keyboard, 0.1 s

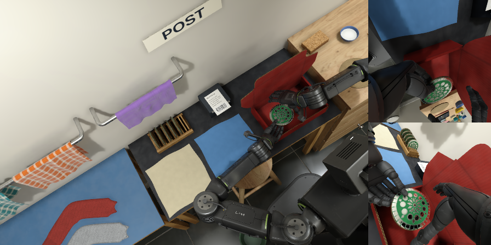R 166 1339 542, 0 100 0, -85 0 53, 81, tips 13 -25 95, 18 104 95, 3 104 96, -11 104 93, -24 100 76. L 127 1365 490, 53 0 85, 0 -100 0, 0, tips 12 -35 102, 16 -48 104, 4 -48 104, -10 -47 102, -23 -46 92. Base. Camera 1502, -18 92 35, 98 19 0

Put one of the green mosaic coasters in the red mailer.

L> d2 w3 x1
